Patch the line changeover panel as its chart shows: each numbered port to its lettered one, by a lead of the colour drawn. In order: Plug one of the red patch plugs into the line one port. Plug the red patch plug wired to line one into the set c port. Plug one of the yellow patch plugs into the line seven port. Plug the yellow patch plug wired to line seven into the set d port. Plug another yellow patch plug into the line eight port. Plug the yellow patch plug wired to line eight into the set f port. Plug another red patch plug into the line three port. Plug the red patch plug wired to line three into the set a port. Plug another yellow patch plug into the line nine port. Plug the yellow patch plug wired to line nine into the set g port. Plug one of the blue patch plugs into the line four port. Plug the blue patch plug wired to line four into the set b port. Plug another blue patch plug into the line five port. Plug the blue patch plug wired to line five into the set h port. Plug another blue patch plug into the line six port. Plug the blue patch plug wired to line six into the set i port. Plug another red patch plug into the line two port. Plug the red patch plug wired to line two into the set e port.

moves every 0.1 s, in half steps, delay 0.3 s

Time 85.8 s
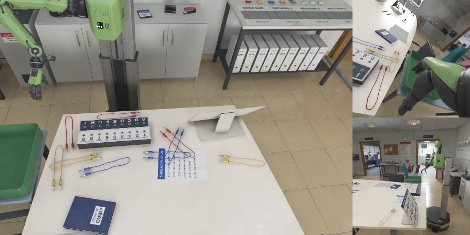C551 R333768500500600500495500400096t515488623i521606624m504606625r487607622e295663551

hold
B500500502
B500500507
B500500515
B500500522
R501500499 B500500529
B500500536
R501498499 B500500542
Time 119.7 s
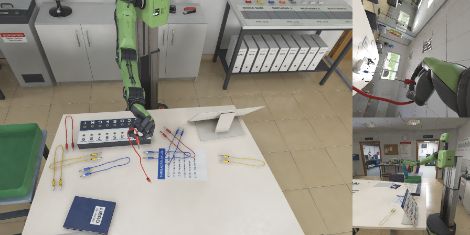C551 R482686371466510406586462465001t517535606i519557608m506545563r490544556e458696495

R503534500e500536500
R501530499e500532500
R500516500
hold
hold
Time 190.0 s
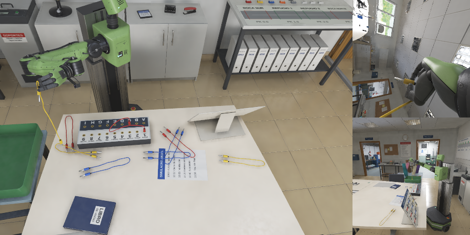C551 R376690427422509438545440434002t519534606i519557608m507545563r490543556e336720497

hold
hold
hold
hold
hold
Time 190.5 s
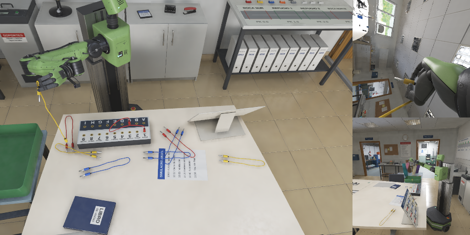C551 R376690427422509438545440434002t519534606i519557608m507545563r490543556e336720497

hold
hold
hold
hold
hold
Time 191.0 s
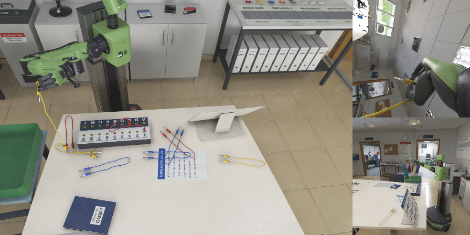C551 R376690427422509438545440434002t519534606i519557608m507545563r490543556e336720497

hold
hold
hold
hold
hold
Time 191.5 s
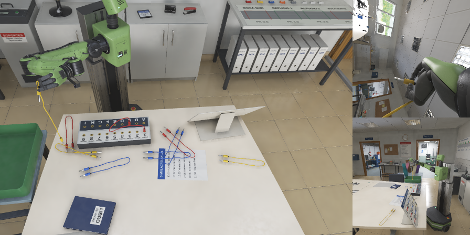C551 R376690427422509438545440434002t519534606i519557608m507545563r490543556e336720497

hold
hold
hold
hold
hold
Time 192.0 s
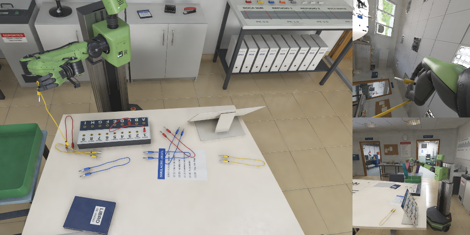C551 R376690427422509438545440434002t519534606i519557608m507545563r490543556e336720497

hold
hold
hold
hold
hold
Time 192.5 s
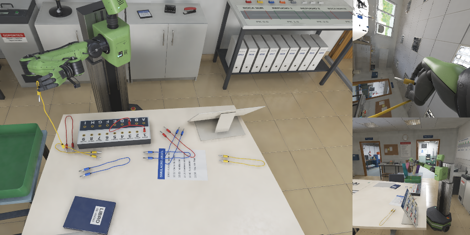C551 R376690427422509438545440434002t519534606i519557608m507545563r490543556e336720497

hold
hold
hold
hold
hold
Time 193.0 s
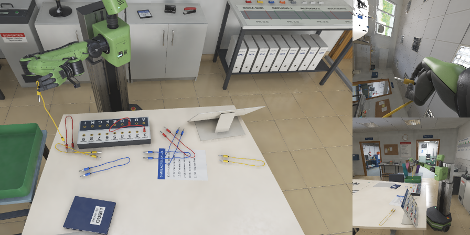C551 R376690427422509438545440434002t519534606i519557608m507545563r490543556e336720497

hold
hold
hold
hold
hold
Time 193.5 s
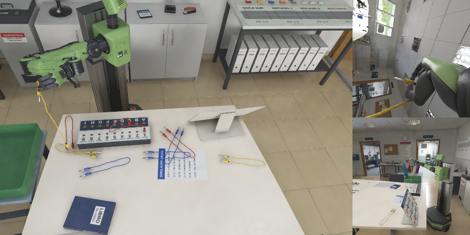C551 R376690427422509438545440434002t519534606i519557608m507545563r490543556e336720497

hold
hold
hold
hold
hold
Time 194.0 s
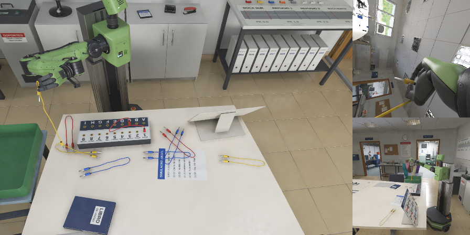C551 R376690427422509438545440434002t519534606i519557608m507545563r490543556e336720497

hold
hold
hold
hold
hold
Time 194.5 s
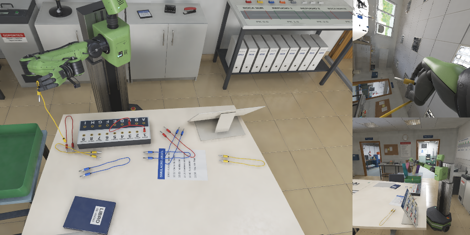C551 R376690427422509438545440434002t519534606i519557608m507545563r490543556e336720497

hold
hold
hold
Rt499510495i501490494
hold
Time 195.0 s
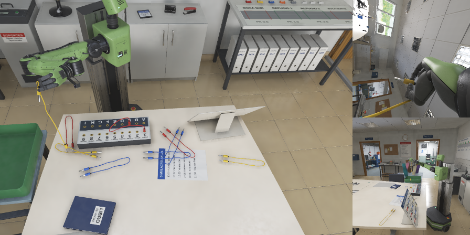C551 R376690427422509438545440434002t519534606i519557608m507545563r490543556e336720497

hold
hold
hold
hold
hold
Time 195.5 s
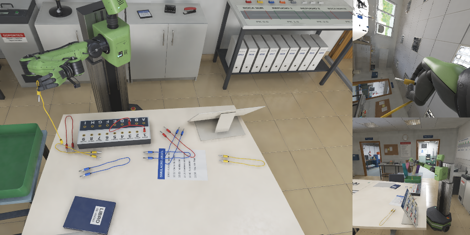C551 R376690427422509438545440434002t518534606i518556608m507545563r490543556e336720497

hold
hold
hold
hold
hold
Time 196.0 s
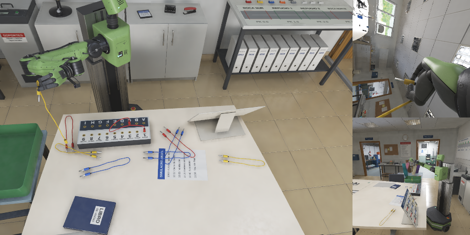C551 R376690427422509438545440434002t518534606i518556608m507545563r490543556e336720497

hold
hold
hold
hold
hold
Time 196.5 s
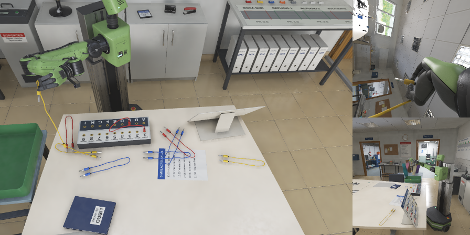C551 R376690427422509438545440434002t518534606i518556608m507545563r490543556e336720497

hold
hold
hold
hold
hold
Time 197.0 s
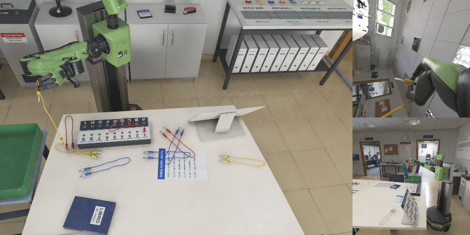C551 R376690427422509438545440434002t518534606i518556608m507545563r490543556e336720497

hold
hold
hold
hold
hold
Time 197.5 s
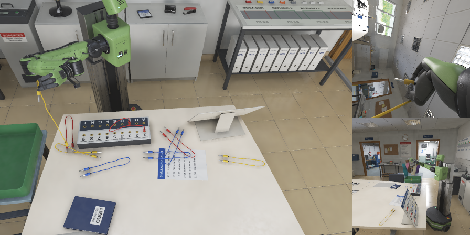C551 R376690427422509438545440434002t518534606i519556608m507545563r490543556e336720497

hold
hold
hold
hold
hold
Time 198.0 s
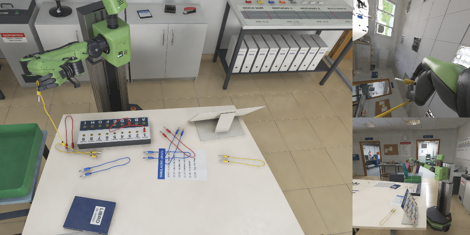C551 R376690427422509438545440434002t518534606i519556608m507545563r490543556e336720497

hold
hold
hold
hold
hold
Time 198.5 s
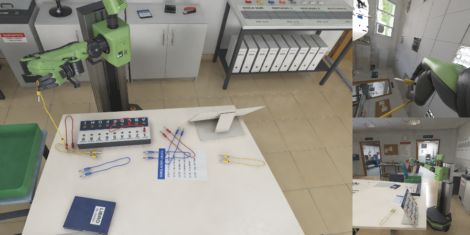C551 R376690427422509438545440434002t517534606i519556608m507545563r490543556e336720497

hold
hold
hold
hold
hold
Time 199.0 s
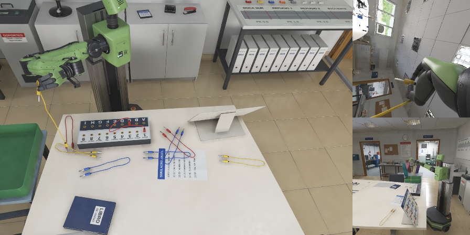C551 R376690427422509438545440434002t517534606i519556608m507545563r490543556e336720497

hold
hold
R501498501
R501492501e500492500
R500482500e500482500
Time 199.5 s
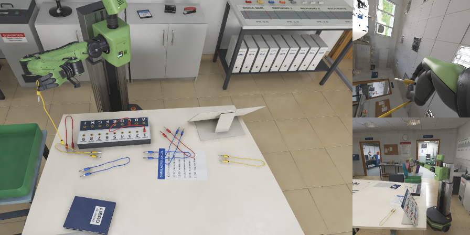C551 R376690427422509438545440434002t517534606i519556608m507545563r490543556e336720497

R500474500e500472500
R501466501e500464500
R501458501e500458500
R501452501e500456500
R501446501e500458500
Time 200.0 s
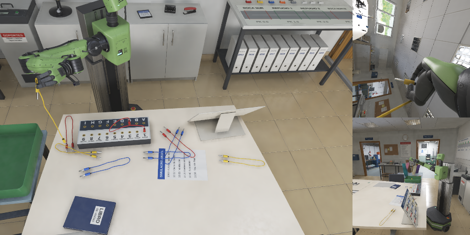C551 R376686427422509438545440434002t517534606i519556608m507545563r490543556e336716497

R501444501e500458500
R503452500e500456500
R503454500e499454501
R503454500e499454501
R503454500e499454501
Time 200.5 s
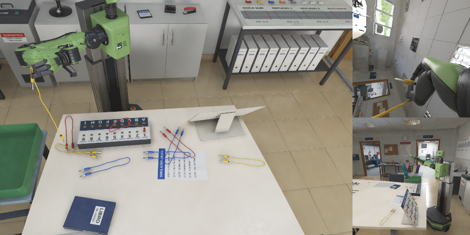C551 R375672427422509438546440434002t517534606i519556608m507545563r490543556e336705497

R503454500e500454500
R501454501e500454500
R501454501e500456500
R503454500e500456500
R503454500e500454500
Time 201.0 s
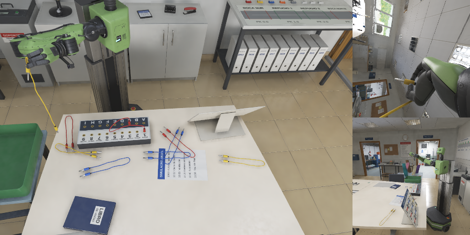C551 R376660427422509438546440434002t517534606i519556608m507545563r490543556e336692497

R501454499e500454500
R501452499e500456500
R501452501e500456500
R501452501e500456500
R503452500e500454500
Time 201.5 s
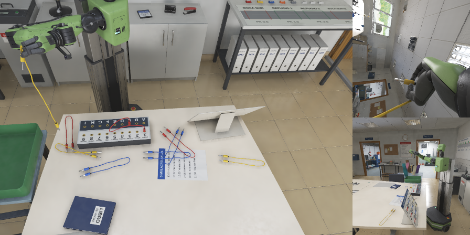C551 R375647427422509438546440434002t517534606i519556608m507545563r490543556e336680497

R503454500e499454501
R503454500e500454500
R503454500e500454500
R501454501e500456500
R501456501e500454500
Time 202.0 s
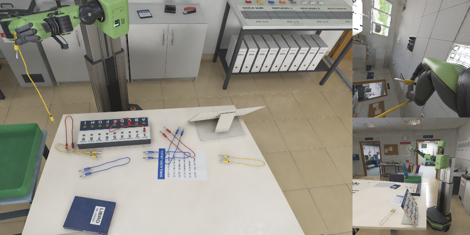C551 R375635427422509438546440434002t517534606i519556608m507545563r490543556e336667497

R503462500e500452500
R503470500e500456500
R501480501e500472500
R500490500e500490500
hold
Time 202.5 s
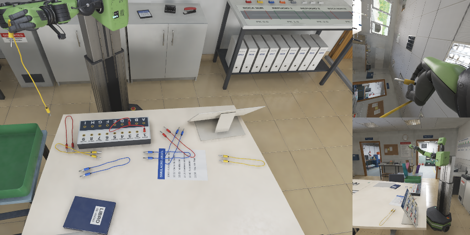C551 R376623427422509438545440434002t517534606i519556608m507545563r490543556e336654497

hold
hold
hold
hold
hold
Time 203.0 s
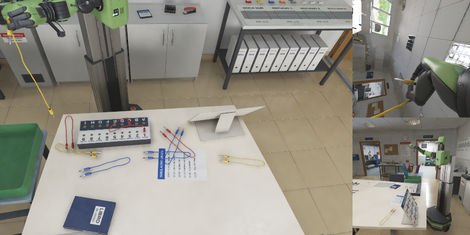C551 R376622427422509438545440434002t517534606i519556608m507545563r490543556e336651497

hold
R510508493503494500500
R520518486506488500500
R528524480506484500500
R536528474506482500500
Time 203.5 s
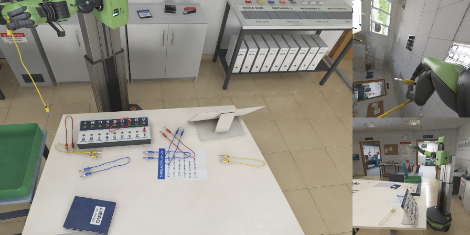C551 R376622427422509438546440434002t517534606i519556608m507545563r490543556e336651497

R546532473507478502500
R553536472507474502500
R563540471506470500500
R572544468504468499500
R582548467503464497500
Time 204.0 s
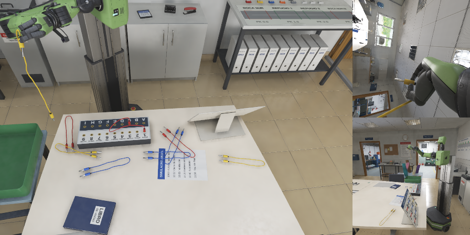C551 R386630420434513426557445439002t517534606i519556608m507545563r490543556e339662493

R592550466502462496500t501513493i502488493
R599554465500460494500t502515492i503486492
R604556462499460493500t502517490i501484490
R605558459497464491500t504519488i500483488
R605560457496468490500t504521487i503481487
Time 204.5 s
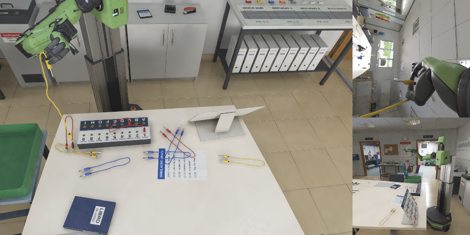C551 R408643410462517409573445459002t517534607i522556608m507545563r490543556e349683488

R603562455496472490500t504522486
R602566454496476490500
R600570455496480490500
R596570456496484493500
R592568460496488496500
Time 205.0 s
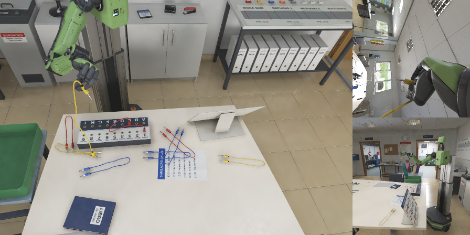C551 R438659398492517402576438483001t517534606i519556608m507545563r490543556e374706487

R586566466496490498500
R579562473497494500500
R571556480497496503500
R566550485497496503500
R560544491497498503500t503518490i504483490r500500499
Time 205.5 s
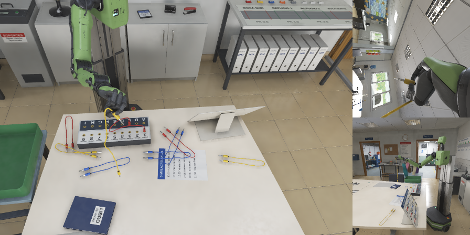C551 R464677387505513401575434495001t517534606i519556608m507545563r490543556e401714490

R551536496498498504500t502513493i503487493m500500499r500501499
R544530500498498504500t501510495i502490495
R535524503498498504500
R528518504i502490494
R517510503
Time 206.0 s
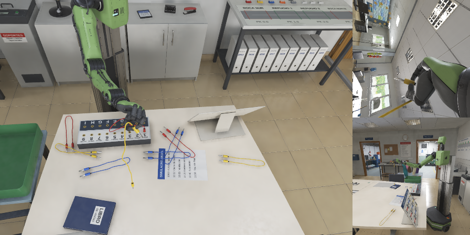C551 R481689383507511401577436498002t518534607i518556608m507545562r490544555e417712491

hold
R501500501499500501500
hold
hold
hold
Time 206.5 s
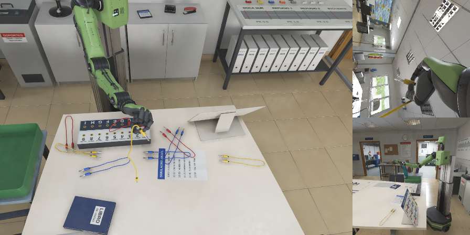C551 R486692384508510401578437500002t518534607i518556608m507545562r490544555e422710492

hold
hold
R499500499
hold
hold
